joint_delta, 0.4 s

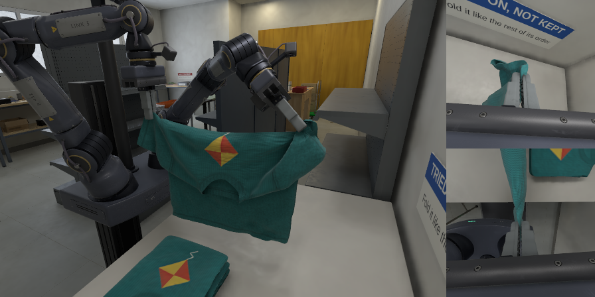R joints -21 -4 10 97 -17 96 26, 311 -170 1184, 2 0 -100, 8 -100 0, 3. L joints -26 58 34 42 -66 58 -119, 685 -136 1180, 71 -25 -66, 0 -93 36, 3. Torso joints 503. Base. Camera 770 -631 1302, -44 83 -33, 89 46 -3

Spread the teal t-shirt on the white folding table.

R502505502507508496546502 L474535494460490486465497 B500500500
